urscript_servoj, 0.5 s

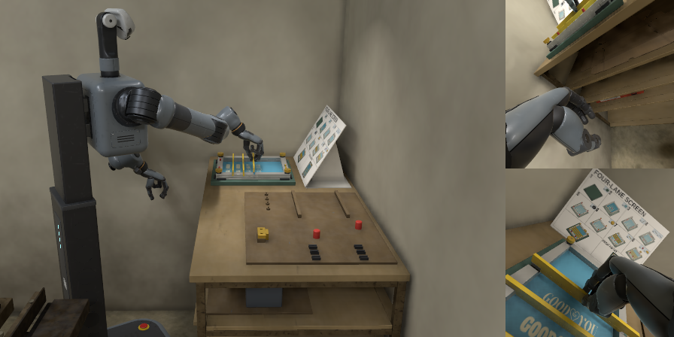R joints 68 6 -73 59 27 -83 99, 672 78 956, 5 0 -100, 88 -47 4, 0, tips 17 38 123, 24 55 125, 6 54 124, -13 42 57. L joints 20 85 -100 125 -37 -50 124, 290 262 787, 1 0 -100, -100 0 -1, 30, tips 17 -24 124, 26 -70 125, 6 -70 125, -13 -41 66. Torso joints 735. Base. Camera -429 -1719 1597, 49 81 -31, 86 -52 1
servoj([1.1867, 0.0994, -1.2679, 1.0253, 0.4798, -1.4547, 1.7301]) # right
rq_move(255) # right
set_thumb([0.017, 0.038, 0.123]) # right
set_index([0.024, 0.055, 0.125]) # right
set_middle([0.006, 0.054, 0.124]) # right
set_ring([-0.013, 0.042, 0.057]) # right
servoj([0.3554, 1.4847, -1.7451, 2.1774, -0.6531, -0.8669, 2.1646]) # left
rq_move(176) # left
set_thumb([0.017, -0.024, 0.124]) # left
set_index([0.026, -0.070, 0.125]) # left
set_middle([0.006, -0.070, 0.125]) # left
set_ring([-0.013, -0.041, 0.066]) # left
set_torso([0.735])
set_base([0.000, 0.000, 0.0000])

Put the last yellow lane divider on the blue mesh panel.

servoj([1.1694, 0.0984, -1.2779, 1.0160, 0.4687, -1.4234, 1.7288]) # right
set_thumb([0.021, 0.064, 0.110]) # right
set_index([0.023, 0.038, 0.117]) # right
set_middle([0.006, 0.041, 0.117]) # right
set_ring([-0.013, 0.043, 0.056]) # right
servoj([0.3555, 1.4842, -1.7453, 2.1782, -0.6522, -0.8683, 2.1634]) # left
rq_move(175) # left
set_middle([0.006, -0.070, 0.124]) # left
set_base([0.000, 0.000, 0.0005])
